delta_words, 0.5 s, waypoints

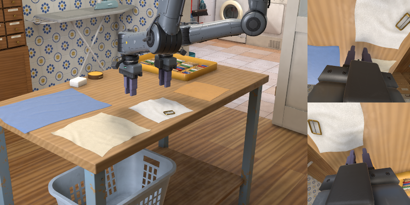R 54 568 1687, -1 100 0, -64 0 77, 24. L -90 565 1569, 0 100 0, 64 0 -77, 24. Base. Camera 644, 0 36 93, 100 -1 0

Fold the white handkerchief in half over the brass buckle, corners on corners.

R down 2 away 7 ccw 1 tipright 1 L right 2 down 5 away 3 tipaway 0
